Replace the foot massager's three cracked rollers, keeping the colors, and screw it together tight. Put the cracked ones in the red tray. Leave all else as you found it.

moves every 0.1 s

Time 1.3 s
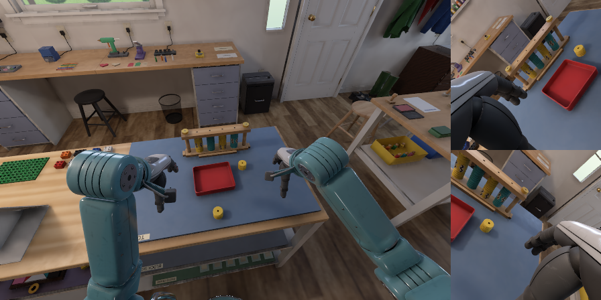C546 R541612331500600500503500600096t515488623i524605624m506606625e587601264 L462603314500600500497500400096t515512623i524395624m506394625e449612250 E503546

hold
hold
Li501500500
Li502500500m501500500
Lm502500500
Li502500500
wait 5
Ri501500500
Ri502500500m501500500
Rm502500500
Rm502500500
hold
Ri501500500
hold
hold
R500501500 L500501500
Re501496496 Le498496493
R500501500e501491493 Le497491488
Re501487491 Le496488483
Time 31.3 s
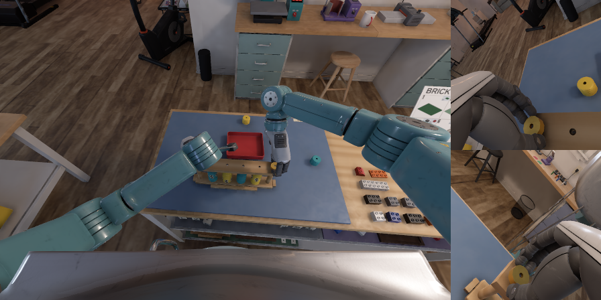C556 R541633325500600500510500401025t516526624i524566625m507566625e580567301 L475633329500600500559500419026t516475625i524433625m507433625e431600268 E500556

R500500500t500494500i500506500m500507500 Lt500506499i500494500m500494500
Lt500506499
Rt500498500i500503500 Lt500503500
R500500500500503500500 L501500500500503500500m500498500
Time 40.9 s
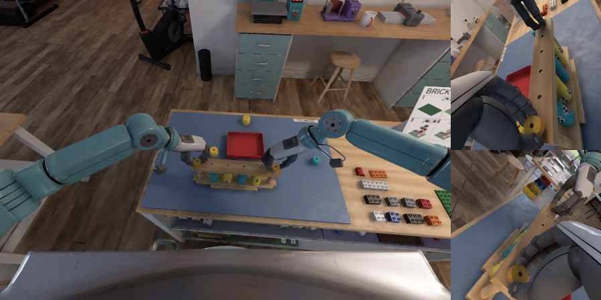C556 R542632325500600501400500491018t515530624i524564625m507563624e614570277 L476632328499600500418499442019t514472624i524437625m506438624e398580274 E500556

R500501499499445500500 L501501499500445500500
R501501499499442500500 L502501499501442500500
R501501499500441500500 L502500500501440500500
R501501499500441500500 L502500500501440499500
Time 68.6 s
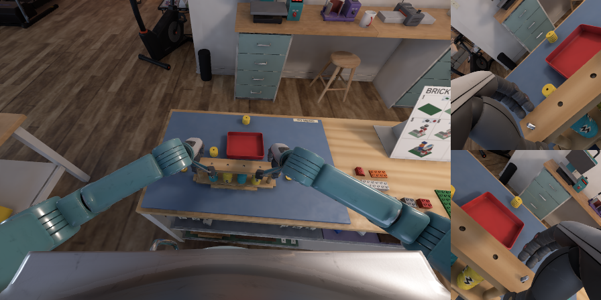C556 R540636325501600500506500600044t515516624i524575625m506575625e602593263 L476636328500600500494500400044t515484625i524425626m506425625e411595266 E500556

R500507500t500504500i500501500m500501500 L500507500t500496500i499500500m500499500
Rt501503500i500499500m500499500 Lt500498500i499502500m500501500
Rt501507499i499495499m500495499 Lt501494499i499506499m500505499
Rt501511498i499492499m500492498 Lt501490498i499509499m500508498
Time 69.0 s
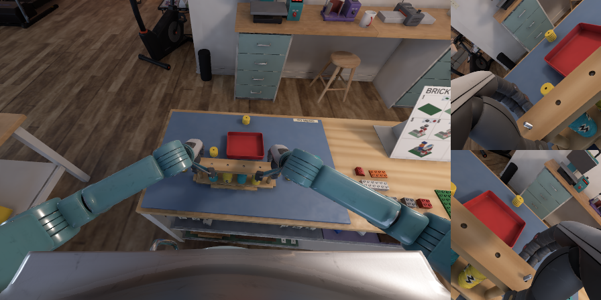C556 R540637325501600500506500600042t515517624i524575625m507575625e601593262 L476636328500600500494500400043t515483625i524425625m507425625e411595266 E500556

Rt501512498 Lt501488498
Rt501513498i500493499m500493498 Lt501487498i500509499m500508498
Rt501513498
R500498500 L500498500
R500488500 L500488500
R500476500 L500477499
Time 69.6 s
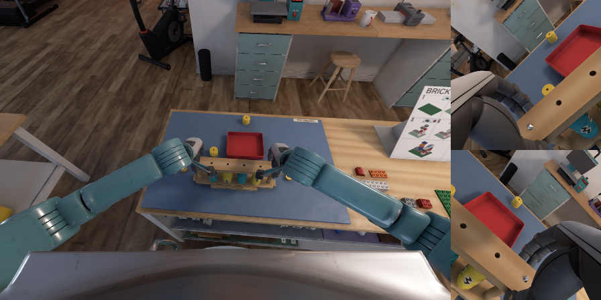C556 R540633325501600500506500600041t515518624i524574625m507574625e602593263 L476633328500600500494500400041t515483624i524427626m507426625e411595266 E500556

R500469496e504493509 L500470496
R499469491e505493507 L500470491e497493509
R499479476e506497496 L499479476
R498490461e507502485 L499490461
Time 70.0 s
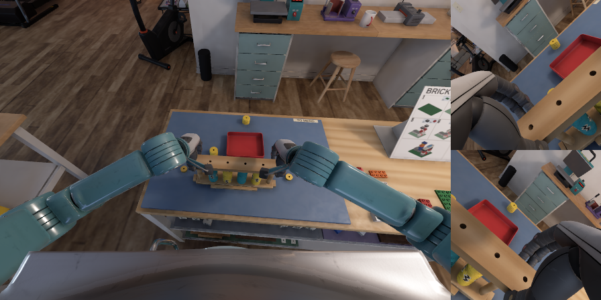C556 R540623320500600500506500600041t515518624i524574625m507574625e603591264 L476623323500600501494501400041t515483624i524427626m507426625e410593268 E500556

R498499453500500500500e508504478 L499499453
R499506455e508505477 L499505455
R499521470e506504478 L499520470
R499536486 L500536486
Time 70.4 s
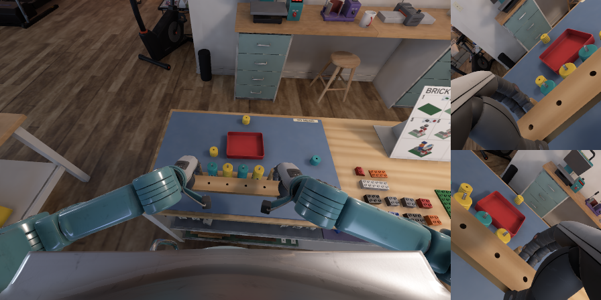C556 R540629302500600500506500600041t515518624i524574625m507574625e607593255 L476628306500600501494501400041t515483625i524427626m507427625e406596259 E500556

R499549496 L500549496
R500557498 L500557499499500500500
R500559499e495507488 L500560499e503507487
R500557500e493507492 L501557500e505506490
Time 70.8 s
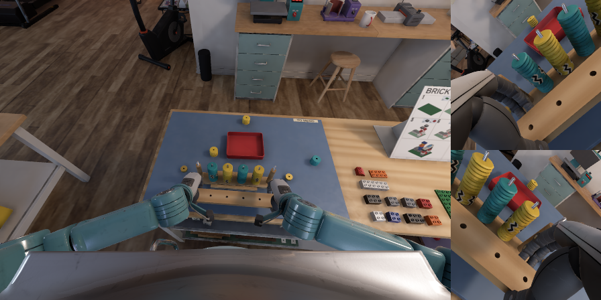C556 R540652302501600500506500600041t515518624i524574625m507574625e606595248 L476652305499600500494500400041t515483625i524427626m507427625e406599252 E500556

R500547500e492507494 L500547500e507506493
R500534500t501510498i499495499m499495499e492506496 L500534500t500490498i499505499m499504499e506505495
R500519500t500503500i500498500m500498500 L500519500t500496500i500502500m500502500
R500507500t500499500i500501500m500501500 L500507500t500501500i500499500m500499500
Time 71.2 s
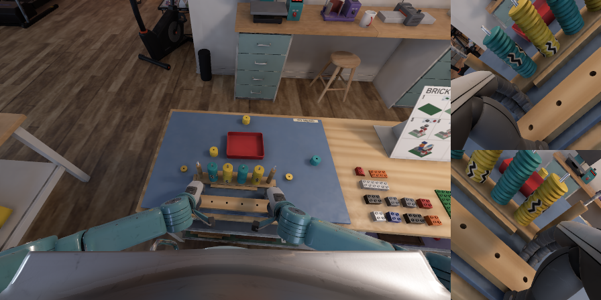C556 R540665301500600500506500600042t515517624i524574625m507575625e603598247 L476665305500600500494500400042t515484625i524426626m507426625e409601249 E500556

R500501500t500499500i500502500m500501500 Lt500501500i500499500m500499500
Rt500498500i500502500m500502500 Lt500501500i500498500m500498500
Rt500498500i500503500m500503500 Lt500502500i500497500m500497500
Rt500494500i500506500m500506500 Lt500505500i500493500m500494500
Ri500507500m500507500 Lt500506500i500492500m500493500
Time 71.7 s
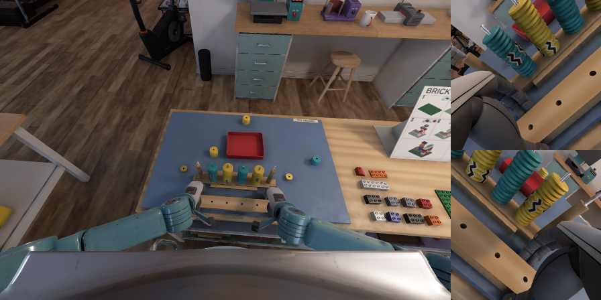C556 R540665301500600500506500600052t515513624i524579625m507580625e603598246 L476665305500600500494500400051t515488625i524421626m507421625e409601249 E500556

Rt500496500 Lt500504500m500494500
hold
hold
R501500500
Lt500499500
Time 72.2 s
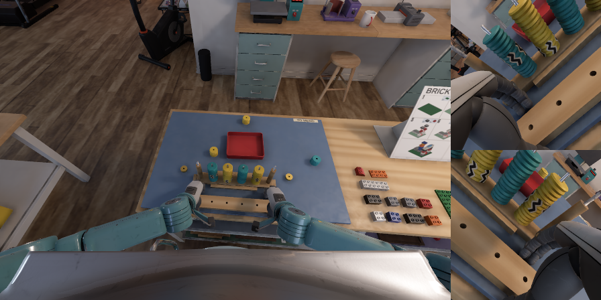C556 R540665301500600500506500600058t515510624i524583625m507583625e603598246 L476665305500600500494500400059t515490625i524417626m507417625e409601249 E500556

hold
hold
R500489500 L500488500
R500475501 L501472501
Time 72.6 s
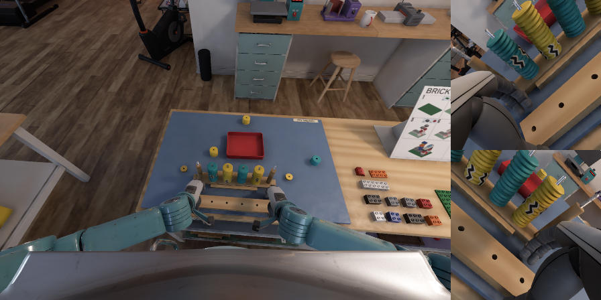C556 R540662301500600500506500600058t515510624i524583625m507583625e603597246 L476661305500600500494500400058t515489625i524417626m507417625e409601249 E500556

R501460503500499500500 L502454503500502500500
R503450505500497500500t500504500i500497500m500497500e514487512 L504443506500506500500t500498500i499502500m500503500e491489519
R505443511500494500500t500506500i500495500m500495500e517482518 L508438515500513500500t500495500i499505500m500505500e492483531
R508443518500490500500e519477522 L514440524500521501500
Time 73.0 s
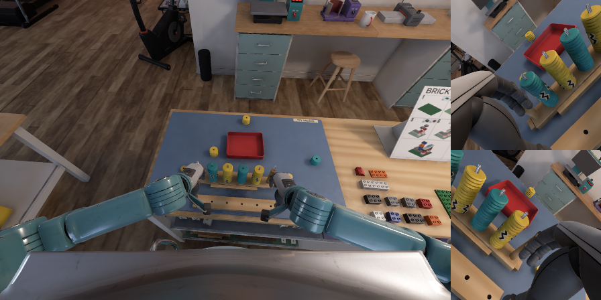C556 R541643304500600501501499600053t515513624i524581625m507581625e609592251 L478641309500600500485500401054t515488625i524418626m507419625e405596257 E500556

R512446528500485500500t501504500i500498500m500499500 L521452534500531501500t500499500i500500499m500501500
R516453535499481500500t500501500i500499500m500498500 L525466540499536500500t500496499i500502499m500503499
R519465542499478500500t500503500i500498500m500498500 L522480536499531499500t500499500i500501500m500501500
R520477544500477500500t500507499i499495499m500495499 L516492527500523499500t500496500i500503500m500502500
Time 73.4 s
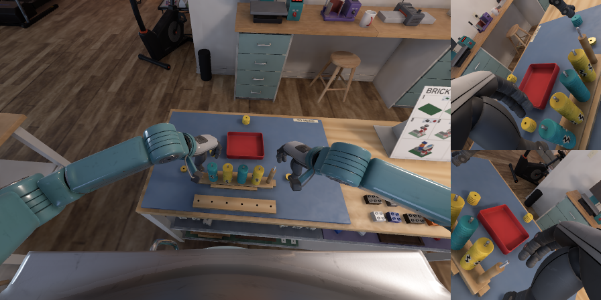C556 R547624318501600500475500597047t515516624i524578625m507578625e618578261 L486625323499600500443499418047t515484624i523421625m507422625e406586275 E500556

R517489535500481500500t500499500i500499500m499500500 L509499514500512499500t500501500i500501500m500500501
R512499524500487500500t500498500i500501500m500501500
R506503512500493501500 Lt500501500
L499501500501500500500
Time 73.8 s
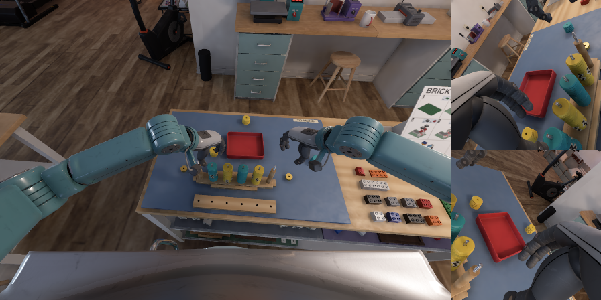C556 R552621330500600500455500589046t515516624i524578625m507578625e622571264 L488624327500600500434500425047t515484624i523422625m507422626e407584278 E500556

hold
L500500500500500500500
L500500500
L500500500
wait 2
Re501502502 Le499503503
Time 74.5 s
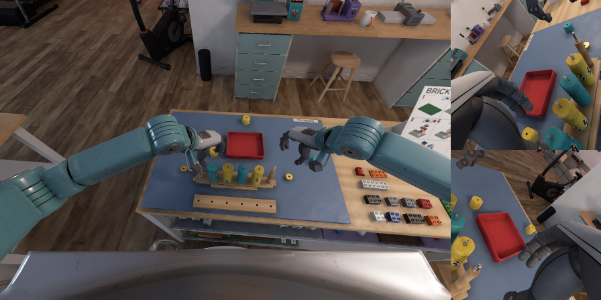C556 R552622330500600500455500589046t515516624i524578625m507578625e622571264 L488624327500600500434500425047t515484624i523422625m507422626e407584278 E500556

R500499500e502504503 Le499505504
R500499501e502506503 L500499500e499507505
Re502507503 Le500507505
Re502508503 Le500509506
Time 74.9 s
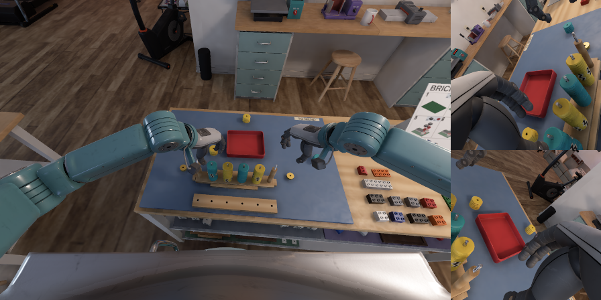C556 R552617329500600500455500589046t515516624i524578625m507578625e622570264 L488620326500600500434500425047t515484624i523422625m507422626e406582279 E500556

Re503509504 Le500511507
Re503510504 Le500512508
R500499500e503511505 Le500512508
Re503512505 Le500513509
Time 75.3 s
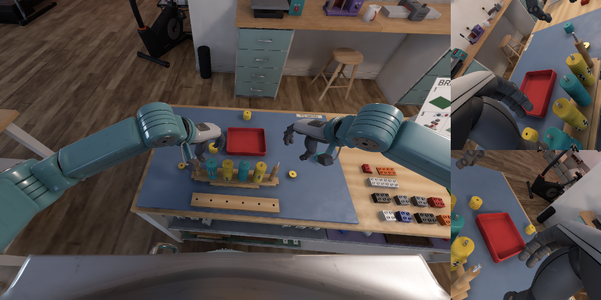C556 R552610327500600500455500589046t515516624i524578625m507578625e624567265 L488613325500600500434500425047t515484624i523422625m507422626e406580280 E500556

Re503513506 Le501514510
Re503514507 Le501514511
Re502514507 L500499500e501514512
Re502514508 Le502515512
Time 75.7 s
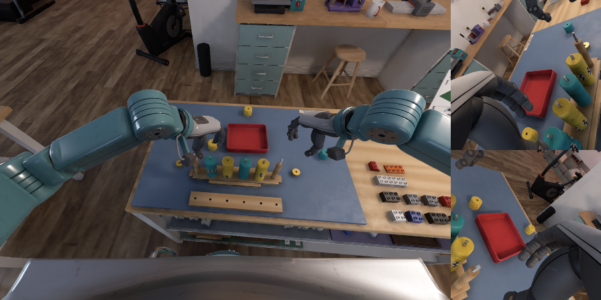C556 R552602325500600500455500589046t515516624i524578625m507578625e625565265 L488605323500600500434500425047t515484624i523422625m507422626e406579282 E500556

Re502514508 Le503515512
Re502514508 Le503514513
Re501514509 Le503514513
Re501515509 L500500500e504514513
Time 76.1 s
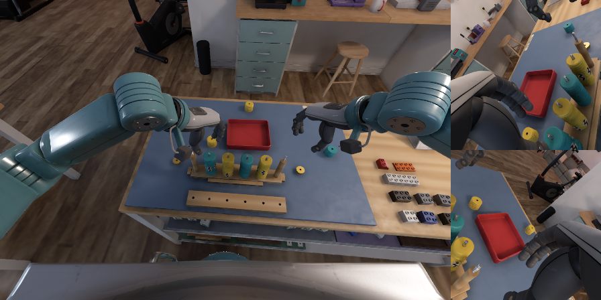C556 R552593323500600500455500589046t515516624i524578625m507578625e625561266 L488596320500600501434500425047t515484624i523422625m507422626e407576285 E500556

Re501515510 Le504513514
Re501515510 Le505513515
Re500515511 Le505513515
Re500515511 Le506513515
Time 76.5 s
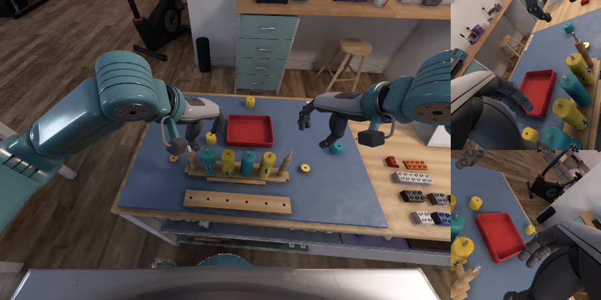C556 R552582319500600500455500589046t515516624i524578625m507578625e626557266 L489585316500600500434500425047t515484624i523422625m507422626e409571287 E500556

Re500514512 L500500500e506512515
Re499514513 Le506512515
R500501500e499513512 L500501500e506510514
Re499511510 Le505508512
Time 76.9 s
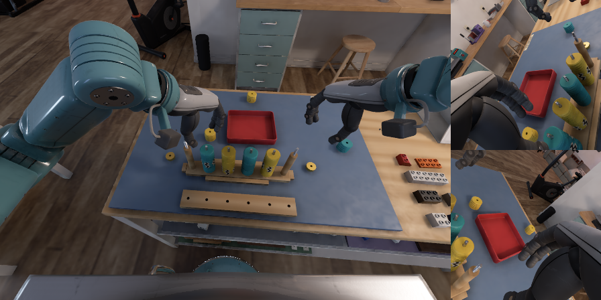C556 R552573315500600500455500589046t515516624i524578625m507578625e626554268 L489576312500600500434500425047t515484624i523422625m507422626e411567290 E500556

Re499509509 Le505506510
Re499508508 Le504505508
Re499507506 Le504505507
R500501500
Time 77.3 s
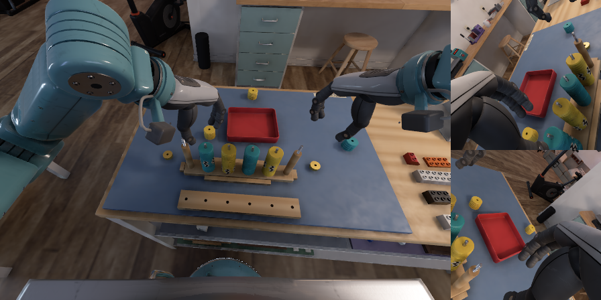C556 R552568313500600500455500589046t515516624i524578625m507578625e625552269 L489571310500600500434500425047t515484624i523422625m507422626e413564291 E500556

Re499504504 L500502500e502503504
Le502502503
hold
hold
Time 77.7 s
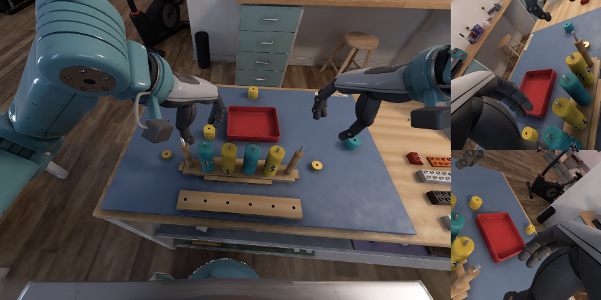C556 R552566312500600500455500589046t515516624i524578625m507578625e625552269 L489569309500600500434500425047t515484624i523422625m507422626e413563291 E500556

hold
hold
hold
L500502501500493500500e500494502
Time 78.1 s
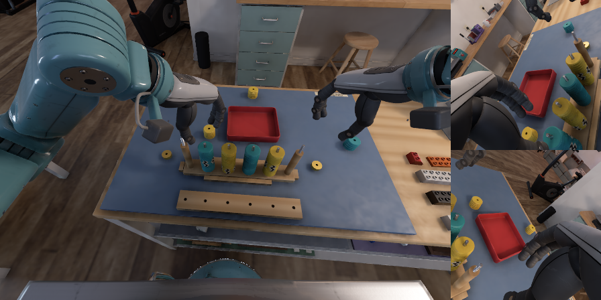C556 R552566312500600500455500589046t515516624i524578625m507578625e625552269 L489570309500600500434500425047t515484624i523422625m507422626e413563291 E500556

L500504501500484500500e500486505
L500507501500473500500e502475509
L500510501500466500500e507468513
L500511501500466500500e512470513
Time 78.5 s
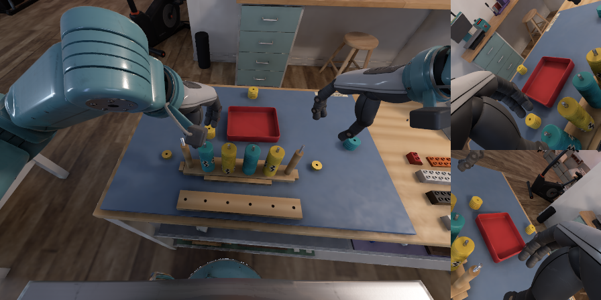C556 R552566312500600500455500589046t515516624i524578625m507578625e625552269 L489572310500600500464500407047t515484624i523422625m507422626e414554295 E500556

L500513501500471500500e514477510
L500519501500481500500e507484505
L500526500500491500500t500497500i500502500m500504499e499490501
L500528501t500492500i500508500m500509499e494494499
